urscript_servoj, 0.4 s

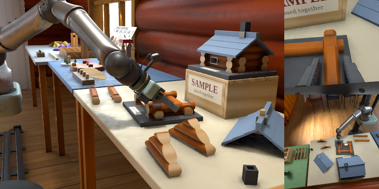R joints 45 57 -22 69 -94 -49 -103, 572 -568 48, 77 -10 -63, -12 -99 1, 44. Torso joints 386. Base. Camera 119 -1352 317, 39 88 -25, 91 -41 1
servoj([0.7841, 1.0033, -0.3765, 1.1962, -1.6491, -0.8630, -1.7971])
rq_move(153)
set_torso([0.386])
set_base([0.000, 0.000, 0.0000])

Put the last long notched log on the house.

servoj([0.7647, 0.9599, -0.3976, 1.2199, -1.6726, -0.8617, -1.7503])
